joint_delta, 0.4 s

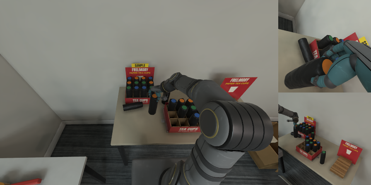R joints 32 8 29 113 38 40 -74, 477 56 1026, 0 0 -100, 71 70 0, 36, tips 13 15 104, 18 63 105, 4 64 105. Torso joints 567. Base. Camera 20 157 1541, 70 -2 -71, -2 -100 0

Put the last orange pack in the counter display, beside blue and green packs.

R589433426418498716450485t502519496i499488497m500493499 B500500500
